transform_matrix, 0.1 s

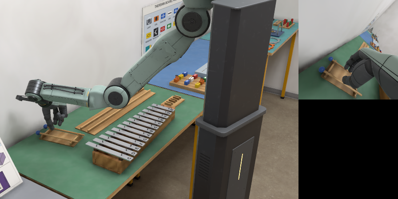R 640 241 80, -1 -4 -100, 43 -90 3, 23, tips 19 35 149, 31 77 150, 8 77 150, -13 48 80. Base. Camera -778 1049 994, 64 -63 -44, -69 -72 3
matrix: 0.903 0.429 -0.007 0.640 0.429 -0.903 -0.036 0.241 -0.021 0.029 -0.999 0.080; gripper: 0.023; thumb: 0.019 0.035 0.149; index: 0.031 0.077 0.150; middle: 0.008 0.077 0.150; ring: -0.013 0.048 0.080
base: 0.000 0.000 0.000

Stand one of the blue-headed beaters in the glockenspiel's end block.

matrix: 0.899 0.438 0.010 0.651 0.438 -0.899 -0.026 0.261 -0.002 0.028 -1.000 0.069; thumb: 0.019 0.034 0.148; ring: -0.013 0.049 0.080
